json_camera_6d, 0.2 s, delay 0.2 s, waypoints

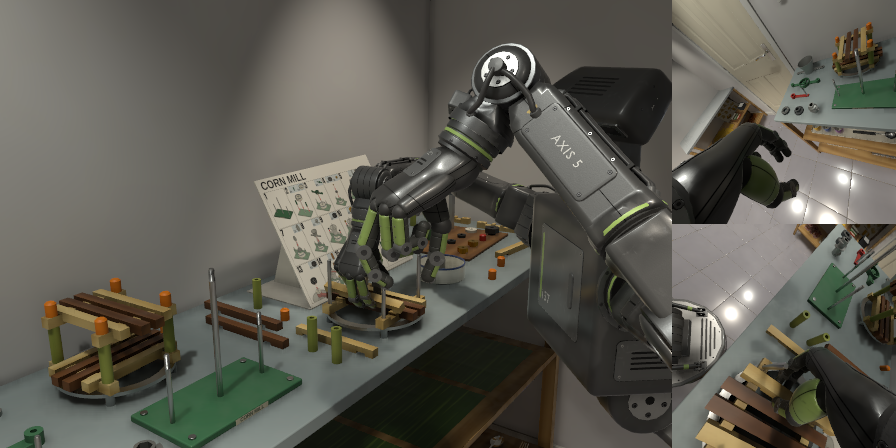R 72 142 1297, 25 81 53, -56 57 -60, 14, tips 15 33 124, 24 61 126, 6 61 125, -10 43 56, -22 42 51. L 76 52 713, 3 97 25, 99 -6 14, 33, tips 15 -23 125, 24 -71 125, 6 -71 125, -10 -40 66, -22 -39 59. Base. Camera 545, -2 -97 -26
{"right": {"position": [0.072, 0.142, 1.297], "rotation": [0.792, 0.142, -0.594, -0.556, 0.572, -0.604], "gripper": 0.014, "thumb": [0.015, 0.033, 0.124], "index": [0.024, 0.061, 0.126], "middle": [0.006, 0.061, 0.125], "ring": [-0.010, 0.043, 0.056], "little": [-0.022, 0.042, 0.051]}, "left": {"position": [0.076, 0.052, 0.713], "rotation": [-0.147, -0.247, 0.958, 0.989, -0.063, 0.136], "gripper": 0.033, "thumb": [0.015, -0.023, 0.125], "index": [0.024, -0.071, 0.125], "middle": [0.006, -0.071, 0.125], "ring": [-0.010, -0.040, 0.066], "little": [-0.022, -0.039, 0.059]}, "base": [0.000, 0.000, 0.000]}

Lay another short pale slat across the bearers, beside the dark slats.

{"right": {"position": [0.070, 0.158, 1.301], "rotation": [0.787, 0.154, -0.598, -0.569, 0.557, -0.605], "gripper": 0.000, "thumb": [0.016, 0.043, 0.121], "index": [0.023, 0.056, 0.124], "middle": [0.006, 0.056, 0.123], "ring": [-0.010, 0.043, 0.056], "little": [-0.022, 0.042, 0.051]}, "left": {"position": [0.075, 0.052, 0.713], "rotation": [-0.147, -0.246, 0.958, 0.989, -0.063, 0.136], "gripper": 0.034, "thumb": [0.015, -0.022, 0.125], "index": [0.024, -0.071, 0.125], "middle": [0.006, -0.071, 0.125], "ring": [-0.010, -0.040, 0.066], "little": [-0.021, -0.039, 0.059]}, "base": [0.000, 0.000, 0.000]}
